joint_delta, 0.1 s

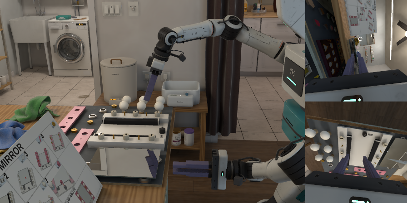R joints 117 12 -124 54 -63 71 37, 674 -153 174, 32 -2 -95, 6 100 0, 56. L joints 69 45 -121 113 -42 -82 33, 562 188 32, 100 -6 0, 0 0 100, 14. Torso joints 292. Base. Camera 583 1204 651, 5 -94 -35, -100 -5 -2

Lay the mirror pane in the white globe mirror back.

R500500500499500500500500 L502496505489505509502500 B500500500
